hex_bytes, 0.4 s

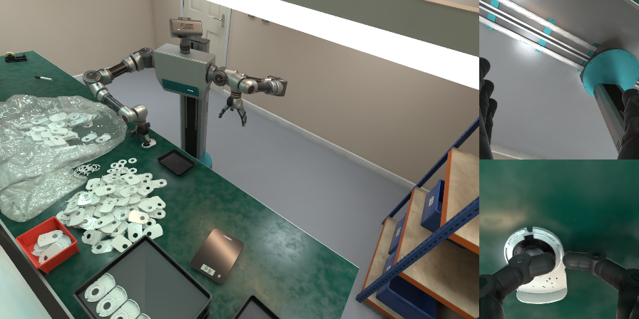R -481 1074 1271, 0 100 0, -79 0 62, 6, tips 0 -13 129, 23 102 130, 0 11 131, -23 101 130. L 69 794 1238, 0 100 0, -97 0 25, 126, tips 0 76 145, 23 -74 147, 0 -74 147, -23 -74 147. Base. Camera 1833, 9 66 74, 99 -14 0

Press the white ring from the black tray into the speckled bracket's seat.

7FE7FF7E6800800800E5C8007C37FE80081D7E18008457FF800800800800800800800800800000800800800800800800800800800800800800800800800
